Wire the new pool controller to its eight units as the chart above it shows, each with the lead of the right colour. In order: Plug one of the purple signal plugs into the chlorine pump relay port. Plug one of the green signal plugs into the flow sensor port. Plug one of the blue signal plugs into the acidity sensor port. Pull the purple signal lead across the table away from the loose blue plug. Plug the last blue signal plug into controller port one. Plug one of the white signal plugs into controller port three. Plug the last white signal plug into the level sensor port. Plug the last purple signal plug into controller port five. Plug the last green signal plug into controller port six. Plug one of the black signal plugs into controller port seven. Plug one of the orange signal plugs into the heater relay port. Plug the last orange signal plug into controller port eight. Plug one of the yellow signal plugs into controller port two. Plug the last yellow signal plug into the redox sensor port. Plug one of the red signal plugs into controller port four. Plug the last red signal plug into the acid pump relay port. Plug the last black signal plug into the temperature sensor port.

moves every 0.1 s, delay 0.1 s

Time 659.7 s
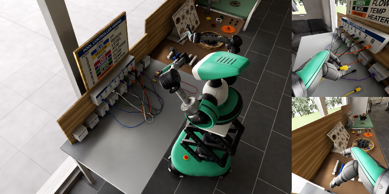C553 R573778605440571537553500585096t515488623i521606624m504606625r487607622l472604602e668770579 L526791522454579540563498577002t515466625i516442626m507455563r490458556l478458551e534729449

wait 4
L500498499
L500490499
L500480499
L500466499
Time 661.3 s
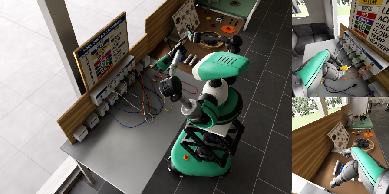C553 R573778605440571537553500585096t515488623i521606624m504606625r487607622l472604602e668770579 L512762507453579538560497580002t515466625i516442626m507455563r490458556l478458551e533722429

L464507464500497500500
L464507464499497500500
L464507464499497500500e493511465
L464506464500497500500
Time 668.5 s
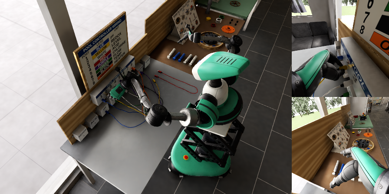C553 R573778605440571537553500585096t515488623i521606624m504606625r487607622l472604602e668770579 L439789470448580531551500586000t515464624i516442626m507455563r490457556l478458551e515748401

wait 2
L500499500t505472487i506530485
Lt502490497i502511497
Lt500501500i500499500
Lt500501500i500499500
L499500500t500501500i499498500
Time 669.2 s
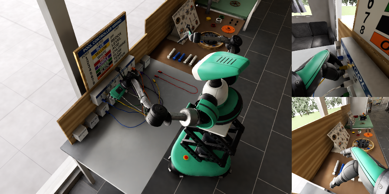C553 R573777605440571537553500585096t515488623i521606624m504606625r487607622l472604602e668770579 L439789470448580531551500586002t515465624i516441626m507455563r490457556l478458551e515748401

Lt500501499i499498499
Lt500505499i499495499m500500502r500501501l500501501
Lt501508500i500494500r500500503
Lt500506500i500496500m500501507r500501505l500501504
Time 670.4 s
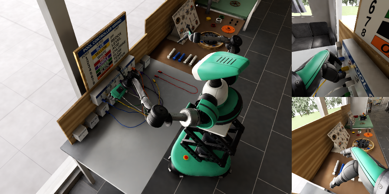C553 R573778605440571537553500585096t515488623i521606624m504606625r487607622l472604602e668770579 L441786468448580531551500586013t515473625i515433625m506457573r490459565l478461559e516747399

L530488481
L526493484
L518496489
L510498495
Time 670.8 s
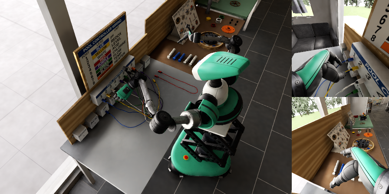C553 R573777605440571537553500585096t515488623i521606624m504606625r487607622l472604602e668770579 L452780461448579531551500586013t515473625i515433625m506457574r490460566l478461560e520747389

hold
hold
hold
L509500503500502500500t500498500i500501500
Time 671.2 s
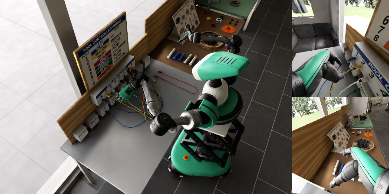C553 R573778605440571537553500585096t515488623i521606624m504606625r487607622l472604602e668770579 L454779460448579531551500586013t515473625i515433625m506457574r490460566l478461560e521747387

L519501508500504500500t500494500i500504500
L532502514500506500500e503496498
L541504520501508501500t500495500i500505500e503494500
L545505525501509501500t500495500i500505500e501493505
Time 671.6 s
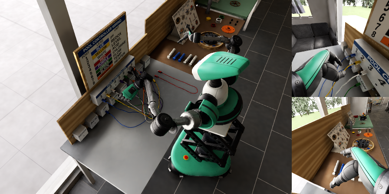C553 R573778605440571537553500585096t515488623i521606624m504606625r487607622l472604602e668771579 L462780464449579534555500584007t515468625i516436625m506457574r490460566l478461560e522747387

L543505530501509500500t500495500i500505500e499490513
L539505535500509500500t500495500i501505500
L535504539500509500500t500495500i501505500
L532504542501508500500t500495500i501505500
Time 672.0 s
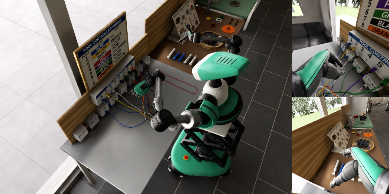C553 R573778605440571537553500585096t515488623i521606624m504606625r487607622l472604602e668771579 L480782477453578541565500576000t515463625i516442626m506456574r490460566l478461560e521743392

L531505543501508501500t499495500i500505500
L530505543501509501500t500495499i500504499e499488539
L530505543501509500500t501483493i502516493m500500498r500500498l501500498e502487538
L530504543501508500500t502478491i504521491m500500497r500500497l501499497
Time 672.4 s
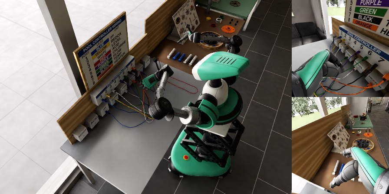C553 R573778605440571537553500585096t515488623i521606624m504606625r487607622l472604602e668770579 L494785495458577547574500567000t515458625i516446626m506456574r490460566l478461560e520737408

L530504543501508501500t501488496i502511496m500500497r500500497l502499497
L529504543501509501500t501496499i501504499m500500497r500500497l501499497
L529505543501509501500t501497499m500500497r500500497
L530506543501509501500t501496498i501504499m500500497r500500497l500500498
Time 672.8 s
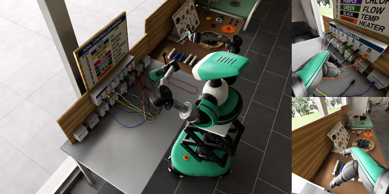C553 R573778605440571537553500585096t515488623i521606624m504606625r487607622l472604602e668770579 L507787514463577552582500558000t514457625i516447626m506456571r490460563l479460556e521734425

L530509542501508501500t501496498i501504499m500500497r500499498l500500499
L527518538501507500500e511505538
L522530533501507500500m500500499r500499500
L514541522501505501500
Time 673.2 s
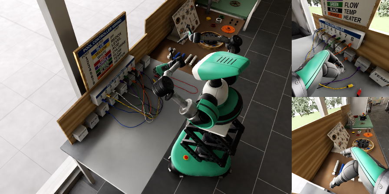C553 R573778605440571537553500585096t515488623i521606624m504606625r487607622l472604602e668770579 L520791532469576557588500548000t515458624i517447626m506456567r490459560l479460554e525736443

L507548512m500500501
L502550504501501500500t500496498
L501547501
L500539499i500503499
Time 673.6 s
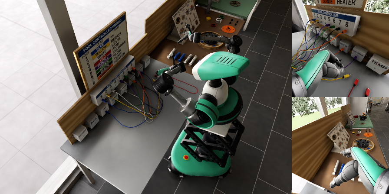C553 R573778605440571537553500585096t515488623i521606624m504606625r487607622l472604602e668770579 L524811540471575559590500544000t515458624i517447626m506456568r490459560l479460554e526744454

L500530500
L500521499
L500513499
L499506500
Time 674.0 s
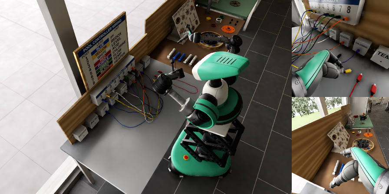C553 R573778605440571537553500585096t515488623i521606624m504606625r487607622l472604602e668770579 L525825540471575559590500544000t514458624i517447626m506456568r490459560l479460554e525750458

hold
Lt501496499
hold
L500500500
L499503502t500501500i500498500m500500501r500500502l500500501
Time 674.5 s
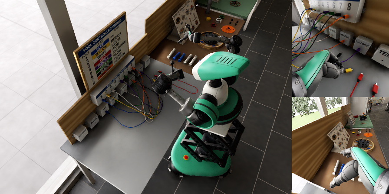C553 R573778605440571537553500585096t515488623i521606624m504606625r487607622l472604602e668770579 L524826540471575559590500544000t515458624i517447626m506456568r490459560l479460554e525751458

L497506505t500510500i499491500m500500504r500502503l500501504e499508503
L496507507500501499500t500516500i498486500m500500506r500502504e495514501
L496507507m500500502l500501504e495515501
L495507507t500508500i499492500m500500502r500500502l500500502
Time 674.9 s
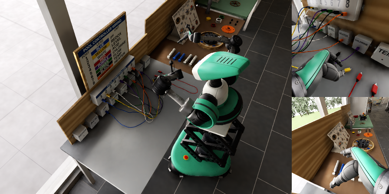C553 R573778605440571537553500585096t515488623i521606624m504606625r487607622l472604602e668770579 L523828542472575559590500543003t515466624i516440626m506456572r490460563l479461558e524754459

L495507507m500500501
L495507507r500499501
L496508506
L497509505t500499500
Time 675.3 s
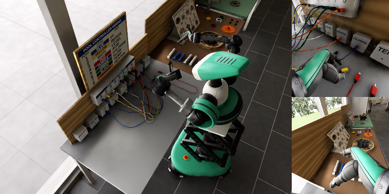C553 R573778605440571537553500585096t515488623i521606624m504606625r487607622l472604602e668770579 L521832545472575559590499543015t515474624i515432626m506456574r490460565l478461560e524758460

L497509505
L498510504501500499500
L499511502e497514501
L500511500e496516500
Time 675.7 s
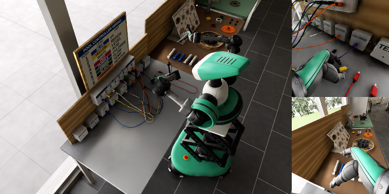C553 R573778605440571537553500585096t515488623i521606624m504606625r487607622l472604602e668770579 L520836547473575560590498543014t515473624i515432626m506456574r490460566l478461560e524761462

L500509500e497514500
Li500501500
L500502500
Lt500498500i500504499
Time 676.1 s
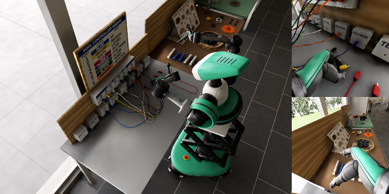C553 R573777605440571537553500585096t515488623i521606624m504606625r487607622l472604602e668770579 L520839547472575560590498543014t515473624i515432626m506456574r490460566l478461560e523766462

Lt501493499i501509498m500500498r500500498l501500498
L500501500t501489497i501513496m500500497r500500497
L498500499t501487497i502514496m500500497l501500497
L497498498t500489497i501510497m500500497r500500497l501500497
